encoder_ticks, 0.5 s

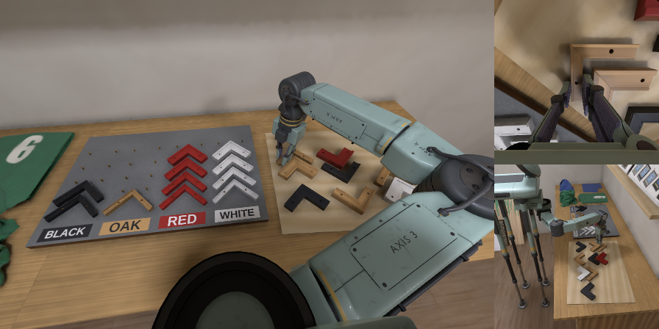R joints 78 100 -89 107 -80 88 79, 665 -197 30, 0 0 -100, -77 -64 0, 18. Torso joints 621. Base. Head -8 50. Camera 232 -11 526, 64 -9 -77, -14 -99 0
2937,3183,1037,3266,1134,3053,2947,18,621,0,0,2048,1956,2616

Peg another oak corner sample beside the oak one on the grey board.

2937,3204,1063,3258,1161,3073,2943,11,621,0,0,2048,1957,2616
